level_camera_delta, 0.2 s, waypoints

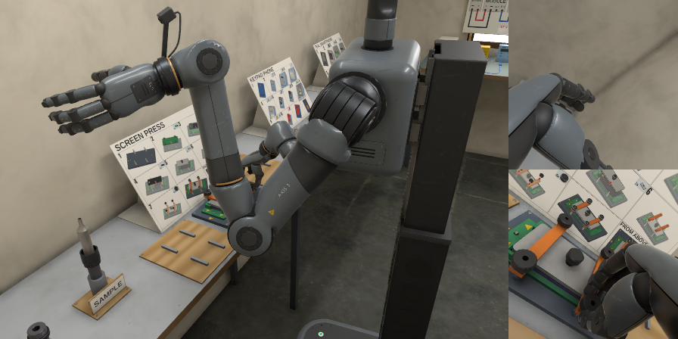R -32 681 1132, 0 100 -1, -85 0 52, 17, tips 17 30 123, 25 64 124, 6 63 123, -14 42 57. L -300 198 644, -94 17 31, 28 -16 95, 96, tips 17 13 122, 29 -106 123, 6 -107 125, -18 -107 121. Base. Camera 1545, -1 48 88, 100 3 0

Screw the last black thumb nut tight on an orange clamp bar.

R498499501501553500485t503521493i499489497m500492497r500499500 L499500501 B500500500
